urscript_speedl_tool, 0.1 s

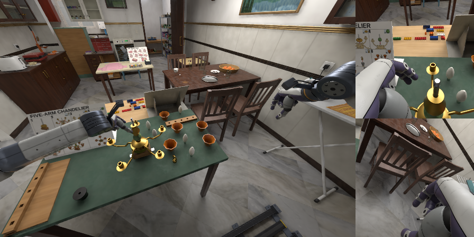R 417 300 407, 1 100 9, 17 -9 98, 26, tips 15 18 124, 15 76 125, 7 43 74, -10 40 66, -21 39 59. L -269 429 449, 36 86 35, 70 0 -72, 72, tips 15 -3 125, 24 -91 126, 7 -91 125, -10 -41 66, -22 -39 60. Base. Head 0 40. Camera 1478, 0 64 77, 100 0 0

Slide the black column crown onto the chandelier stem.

speedl(in_tool([0.000, 0.000, 0.000, 0.00, 0.00, 0.00]), a=5) # right
rq_move(184) # right
set_thumb([0.000, 0.000, 0.000]) # right
set_index([0.000, 0.000, 0.000]) # right
set_middle([0.000, 0.000, 0.000]) # right
set_ring([0.000, 0.000, 0.000]) # right
set_little([0.000, 0.000, 0.000]) # right
speedl(in_tool([-0.225, 0.008, -0.015, 0.02, -0.11, 0.00]), a=5) # left
rq_move(54) # left
set_thumb([0.000, 0.000, 0.000]) # left
set_index([0.000, 0.000, 0.000]) # left
set_middle([0.000, 0.000, 0.000]) # left
set_ring([0.000, 0.000, 0.000]) # left
set_little([0.000, 0.000, 0.000]) # left
set_base([0.000, 0.000, 0.00])
set_head([0.00, 0.00])
